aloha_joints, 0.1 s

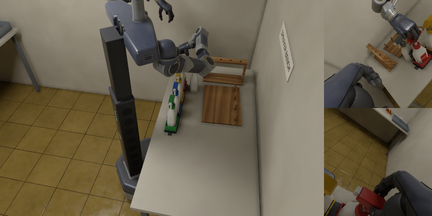R joints -19 65 -62 50 90 -86 -75, 365 191 266, -4 -3 -100, -74 67 1, 20, tips 15 28 124, 23 63 125, 5 63 125, -10 43 56, -22 42 51. L joints 96 96 -89 75 130 -80 -73, 380 498 415, 0 1 -100, -65 76 0, 49, tips 15 -15 124, 23 -78 126, 6 -79 125, -10 -40 66, -22 -40 59. Torso joints 700. Base. Camera -326 -1173 1331, 26 66 -71, 92 -39 -3
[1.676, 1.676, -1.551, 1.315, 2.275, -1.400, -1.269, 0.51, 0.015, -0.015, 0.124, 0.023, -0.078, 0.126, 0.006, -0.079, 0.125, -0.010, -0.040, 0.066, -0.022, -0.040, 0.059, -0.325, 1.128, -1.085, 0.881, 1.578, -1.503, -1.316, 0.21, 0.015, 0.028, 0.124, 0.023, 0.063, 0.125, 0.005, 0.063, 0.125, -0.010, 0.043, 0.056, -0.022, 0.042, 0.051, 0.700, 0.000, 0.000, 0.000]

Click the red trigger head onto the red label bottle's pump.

[1.674, 1.676, -1.551, 1.312, 2.275, -1.401, -1.269, 0.51, 0.016, -0.014, 0.124, 0.023, -0.079, 0.126, 0.006, -0.078, 0.125, -0.010, -0.040, 0.066, -0.021, -0.040, 0.059, -0.329, 1.118, -1.088, 0.867, 1.571, -1.495, -1.330, 0.05, 0.018, 0.061, 0.110, 0.021, 0.046, 0.119, 0.005, 0.048, 0.118, -0.010, 0.042, 0.057, -0.022, 0.042, 0.050, 0.700, 0.000, 0.000, 0.000]
